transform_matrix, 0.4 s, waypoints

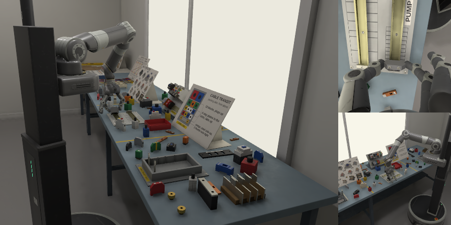R 506 349 55, 1 -19 -98, -93 35 -7, 49, tips 0 -37 175, 30 94 176, 0 36 178, -30 94 177. Base. Camera -520 -1282 608, 66 69 -29, 73 -68 3
matrix: -0.357 -0.934 0.009 0.506 -0.918 0.350 -0.187 0.349 0.172 -0.075 -0.982 0.055; gripper: 0.049; thumb: 0.000 -0.037 0.175; index: 0.030 0.094 0.176; middle: 0.000 0.036 0.178; ring: -0.030 0.094 0.177
base: 0.000 0.000 0.000

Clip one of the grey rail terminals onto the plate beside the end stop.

matrix: -0.358 -0.934 0.009 0.509 -0.918 0.350 -0.187 0.349 0.172 -0.075 -0.982 0.051; gripper: 0.034; thumb: 0.000 -0.009 0.166; middle: 0.000 -0.008 0.160; ring: -0.030 0.095 0.176
